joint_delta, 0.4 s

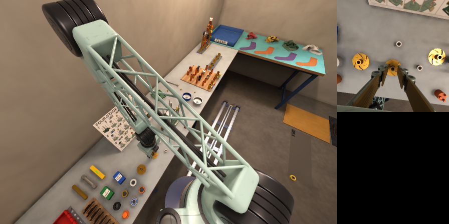R joints -46 64 142 0 -26 -9, 334 314 837, 0 0 -100, 82 -58 0, 36. Torso joints 342. Base. Head -2 55. Camera 53 208 1761, 58 -2 -82, -4 -100 0

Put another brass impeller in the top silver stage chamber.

R500504499500495500500 B500500500
